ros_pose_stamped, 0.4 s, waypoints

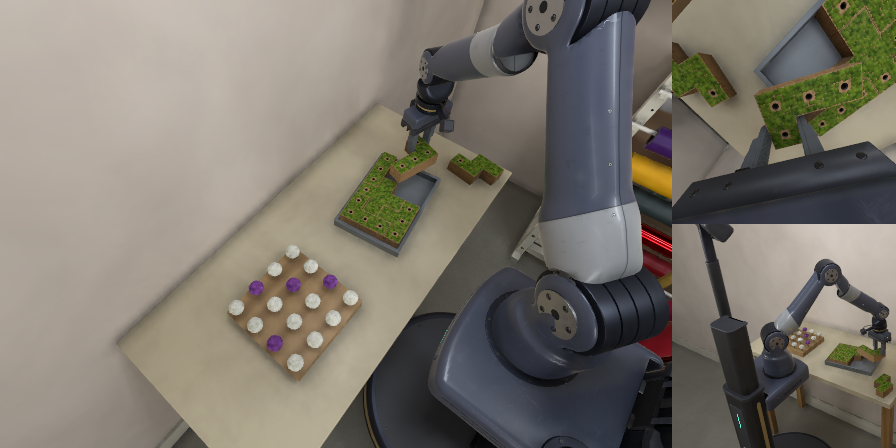R 474 -298 101, 1 0 -100, 31 95 0, 38. Base. Camera 228 332 770, 33 -40 -86, -78 -63 -1
pose: {position: {x: 0.4735, y: -0.2982, z: 0.1010}, orientation: {x: 0.155, y: 0.988, z: -0.001, w: 0.005}}
gripper: {position: 0.0379}
base: {forward: 0.0000, left: 0.0000, turn_left: 0.000}

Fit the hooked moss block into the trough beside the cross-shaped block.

pose: {position: {x: 0.4467, y: -0.2693, z: 0.0949}, orientation: {x: -0.054, y: 0.999, z: 0.001, w: 0.000}}
gripper: {position: 0.0279}
